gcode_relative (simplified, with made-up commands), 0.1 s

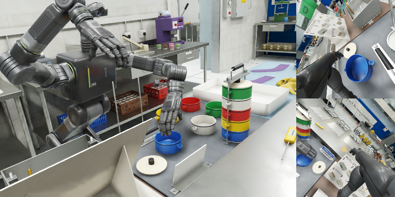R 550 -324 397, 0 0 -100, 100 0 0, 96, tips 15 -36 106, 21 130 107, 4 130 108, -13 130 105, -31 124 85. L 631 -95 94, 21 2 -98, -7 100 0, 96, tips 15 26 115, 21 -120 116, 4 -120 117, -13 -121 113, -28 -117 92. Base. Camera 1108 -821 542, -59 73 -34, 79 61 -9

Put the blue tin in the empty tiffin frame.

T2 G91 G1 X-3.8 Y-2.0 Z-8.1
